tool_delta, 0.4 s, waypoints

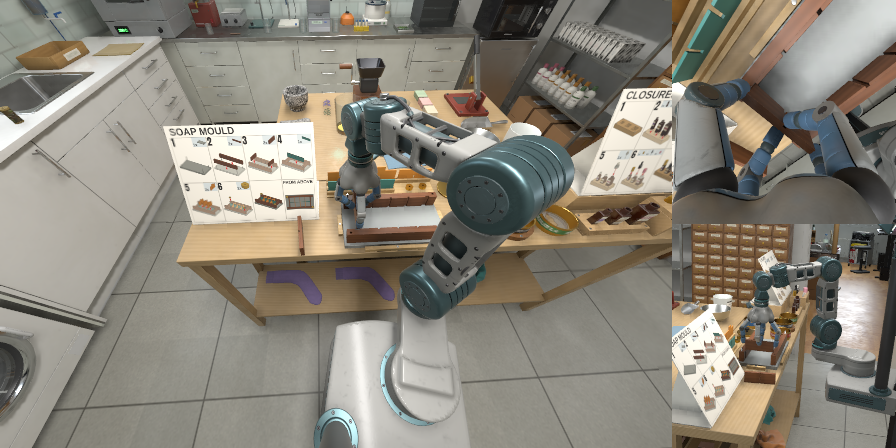R 62 497 442, 3 100 0, 5 0 -100, 118, tips 0 -70 158, 12 0 152, 0 67 159, -14 0 153. Base. Camera 605, 0 80 60, 100 0 0

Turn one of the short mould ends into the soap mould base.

R499500514500500500485t500506500i490500494m500491500r511500494
